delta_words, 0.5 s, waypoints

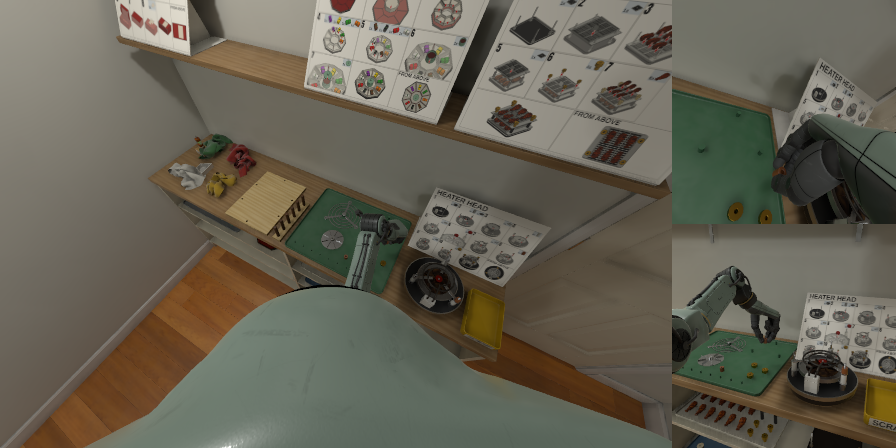R 219 819 471, 1 100 -1, 88 0 47, 6, tips 20 42 148, 30 68 149, 9 66 150, -13 51 67. Base. Camera 1807, 0 83 56, 100 0 0

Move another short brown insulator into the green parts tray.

R left 94 down 70 away 30 ccw 13 close 6t500511497i499495498m499494497r500500500 B500500500
